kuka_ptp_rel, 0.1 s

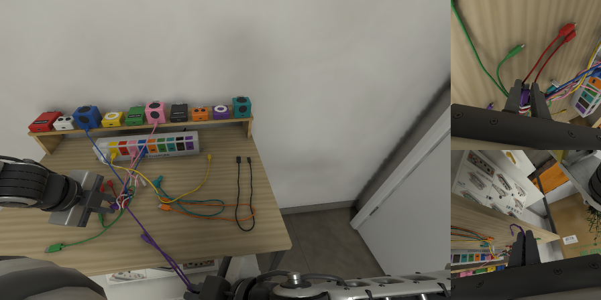R joints 64 16 -108 130 31 -49 35, 173 125 82, -5 71 -70, -100 -7 0, 2. L joints 33 115 -86 135 33 -22 -13, 247 422 60, 43 -1 -90, 87 27 41, 17. Torso joints 466. Base. Head 25 42. Camera 117 36 506, 67 31 -67, 42 -91 0

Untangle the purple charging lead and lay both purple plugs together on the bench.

R: PTP_REL {A1 -0.25, A2 -0.03, A3 0.12, A4 0.02, A5 -0.07, A6 -0.23, A7 -0.14}
R: GRIP(0.2)
L: PTP_REL {A1 0.15, A2 0.06, A3 -0.24, A4 0.00, A5 -0.11, A6 0.10, A7 0.00}
L: GRIP(0.0)
